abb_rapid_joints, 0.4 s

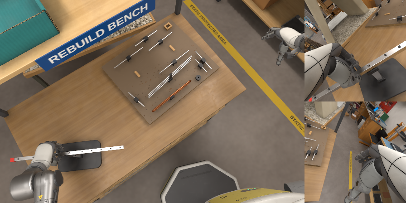R joints 69 73 -38 99 -107 86 -141, 632 -296 276, 0 0 -100, 100 0 0, 104, tips 9 -10 133, 25 112 135, 7 113 135, -11 113 131. L joints 84 126 -101 114 110 -35 -8, 430 646 151, 2 -3 -100, -99 10 -2, 9, tips 16 -36 134, 26 -61 135, 7 -61 135, -11 -47 60. Torso joints 611. Base. Camera 272 295 1098, 29 -7 -95, -23 -97 0
T_ROB_R: MoveAbsJ [69.0,73.3,-38.1,99.4,-106.6,85.8,-141.3], vmax, fine, tool0;
T_ROB_R: g_MoveTo 103.7;
T_ROB_R: Set_thumb [8.8,-10.0,133.1];
T_ROB_R: Set_index [24.9,112.2,134.9];
T_ROB_R: Set_middle [6.5,112.7,135.3];
T_ROB_R: Set_ring [-11.4,113.1,131.3];
T_ROB_L: MoveAbsJ [83.9,125.6,-100.7,114.2,109.5,-35.2,-8.3], vmax, fine, tool0;
T_ROB_L: g_MoveTo 8.8;
T_ROB_L: Set_thumb [16.2,-35.7,133.5];
T_ROB_L: Set_index [26.2,-60.6,135.5];
T_ROB_L: Set_middle [7.3,-60.8,135.1];
T_ROB_L: Set_ring [-11.1,-47.1,60.0];
Set_torso [610.8];
Set_base [0.0,0.0,0.0];

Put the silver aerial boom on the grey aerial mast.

T_ROB_L: MoveAbsJ [83.3,125.3,-101.5,114.3,109.3,-33.8,-8.4], vmax, fine, tool0;
T_ROB_L: g_MoveTo 0.0;
T_ROB_L: Set_thumb [16.2,-53.7,127.6];
T_ROB_L: Set_index [24.2,-51.7,132.2];
T_ROB_L: Set_middle [6.1,-52.5,131.8];
T_ROB_L: Set_ring [-11.1,-46.5,60.4];
Set_base [-0.1,0.2,0.0];
